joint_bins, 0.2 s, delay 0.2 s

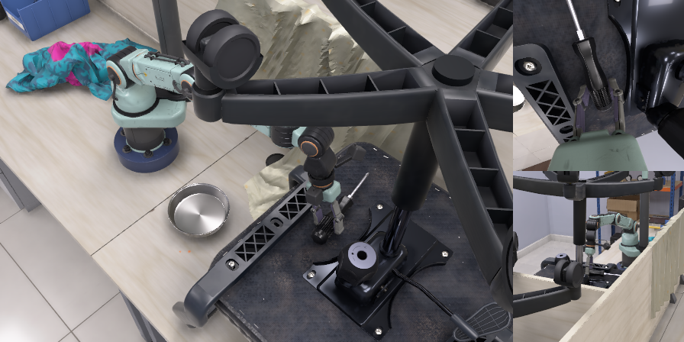R joints -46 59 -3 28 -15 77 98, 398 427 1008, 18 19 -97, 59 77 26, 32. Camera 910 288 1828, -61 1 -79, 1 100 0

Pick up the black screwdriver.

112 90 90 184 114 86 108 0
